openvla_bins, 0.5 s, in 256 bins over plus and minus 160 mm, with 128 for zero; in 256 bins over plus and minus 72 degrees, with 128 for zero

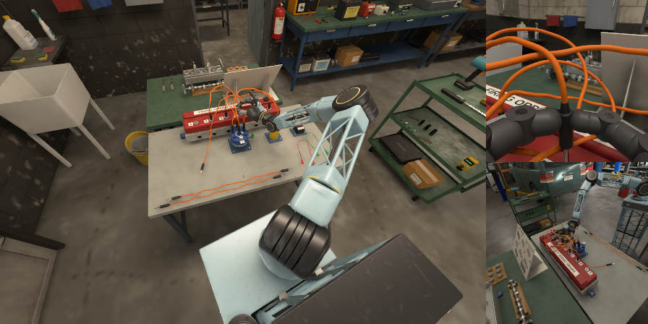R -16 -372 1196, -71 -55 45, 71 -58 41, 7, tips 0 -17 157, 30 95 176, 0 13 160, -30 94 176. Base. Camera 974, 0 -59 -81

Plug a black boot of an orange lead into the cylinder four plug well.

129 128 129 127 127 128 0 128 128 128 128 128 128 128 128 128 128 128 128 128 128 128
